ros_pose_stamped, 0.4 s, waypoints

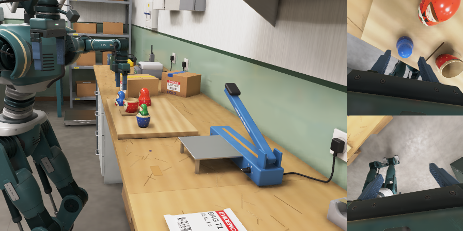R 312 -365 1222, 0 0 -100, 0 -100 0, 110. L 270 398 1004, 0 0 -100, 71 -71 1, 65. Base. Camera 813 -1259 1373, -15 95 -28, 98 17 5
right_pose: {position: {x: 0.3123, y: -0.3648, z: 1.2224}, orientation: {x: 1.000, y: 0.001, z: 0.000, w: 0.000}}
right_gripper: {position: 0.1100}
left_pose: {position: {x: 0.2698, y: 0.3980, z: 1.0039}, orientation: {x: 0.924, y: 0.382, z: 0.001, w: 0.003}}
left_gripper: {position: 0.0648}
base: {forward: 0.0000, left: 0.0000, turn_left: 0.000}

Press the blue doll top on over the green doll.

right_pose: {position: {x: 0.3126, y: -0.3649, z: 1.2222}, orientation: {x: 1.000, y: 0.001, z: 0.000, w: 0.000}}
left_pose: {position: {x: 0.2695, y: 0.3980, z: 0.9989}, orientation: {x: 0.924, y: 0.382, z: 0.001, w: 0.001}}
base: {forward: -0.0001, left: 0.0001, turn_left: 0.000}
